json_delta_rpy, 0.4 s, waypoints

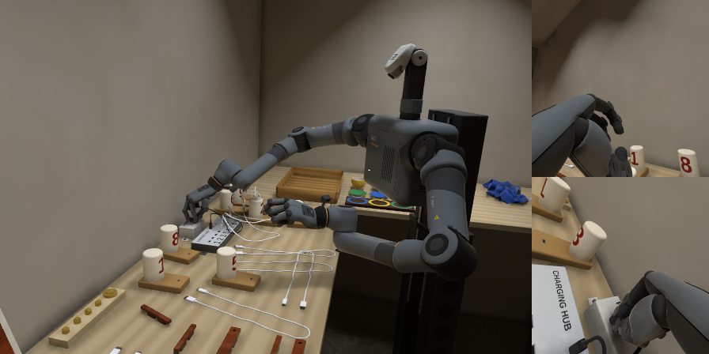R 711 -247 62, 16 -4 -99, 96 24 14, 0, tips 15 41 122, 23 47 124, 6 59 125, -14 43 56. L 498 85 186, 81 -37 -46, -59 -42 -69, 8, tips 17 -29 108, 25 -64 109, 6 -44 75, -13 -40 67. Base. Camera 698 1164 607, -17 -95 -26, -99 17 3

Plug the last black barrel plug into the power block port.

{"right": {"position": {"x": 1.0, "y": -0.2, "z": 0.8}, "rotation": {"roll": 0.0, "pitch": 1.4, "yaw": -0.2}, "thumb": {"thumb_x": 9.0, "thumb_y": 41.8, "thumb_z": -25.9}, "index": {"index_x": -1.9, "index_y": -23.3, "index_z": -12.8}, "middle": {"middle_x": 0.0, "middle_y": -26.2, "middle_z": -14.0}, "ring": {"ring_x": 0.1, "ring_y": 0.0, "ring_z": -0.1}}, "left": {"position": {"x": 4.2, "y": -1.7, "z": -1.7}, "rotation": {"roll": 0.1, "pitch": 0.3, "yaw": 0.0}, "thumb": {"thumb_x": 0.2, "thumb_y": 0.6, "thumb_z": 0.0}, "index": {"index_x": 0.1, "index_y": 0.5, "index_z": 0.0}, "middle": {"middle_x": 0.0, "middle_y": 0.2, "middle_z": 0.5}, "ring": {"ring_x": -0.1, "ring_y": 0.0, "ring_z": -0.5}}, "base": {"forward": 0.1, "left": 0.0, "turn_left": 0.0}}
